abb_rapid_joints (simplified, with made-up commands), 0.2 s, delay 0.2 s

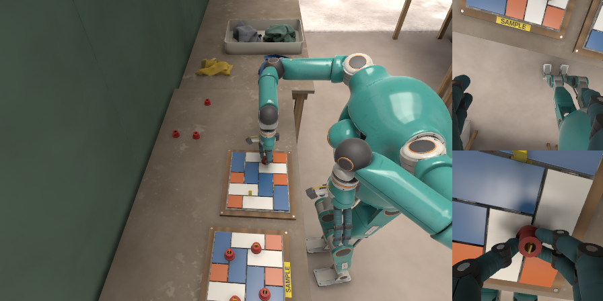R joints 83 45 -69 109 83 -91 166, 405 -83 54, -1 -2 -100, 8 -100 2, 15, tips 0 -16 145, 12 17 146, -12 16 146. L joints 83 101 -43 121 -62 105 -43, 322 346 284, 0 0 -100, 0 -100 0, 126, tips 0 75 145, 12 -74 147, -12 -74 147. Torso joints 475. Base. Camera 600 755 995, -3 -69 -72, -99 9 -5
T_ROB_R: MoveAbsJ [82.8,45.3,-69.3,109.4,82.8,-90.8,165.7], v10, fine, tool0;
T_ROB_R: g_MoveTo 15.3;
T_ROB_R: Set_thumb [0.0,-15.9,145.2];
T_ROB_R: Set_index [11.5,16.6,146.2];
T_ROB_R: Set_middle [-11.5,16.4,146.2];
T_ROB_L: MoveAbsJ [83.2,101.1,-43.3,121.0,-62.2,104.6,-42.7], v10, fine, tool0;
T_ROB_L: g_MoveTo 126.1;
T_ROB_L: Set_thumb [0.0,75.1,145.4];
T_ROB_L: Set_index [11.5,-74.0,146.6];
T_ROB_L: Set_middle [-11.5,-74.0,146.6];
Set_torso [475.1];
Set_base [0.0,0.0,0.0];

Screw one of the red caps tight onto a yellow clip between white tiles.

T_ROB_R: MoveAbsJ [82.7,45.5,-69.7,109.6,82.5,-90.4,158.6], v10, fine, tool0;
T_ROB_R: g_MoveTo 2.3;
T_ROB_R: Set_thumb [0.0,-16.9,145.2];
T_ROB_R: Set_index [11.5,17.7,146.2];
T_ROB_R: Set_middle [-11.5,17.4,146.2];
T_ROB_L: MoveAbsJ [83.2,101.1,-43.3,120.9,-62.2,104.6,-42.7], v10, fine, tool0;
Set_base [0.0,0.1,0.0];
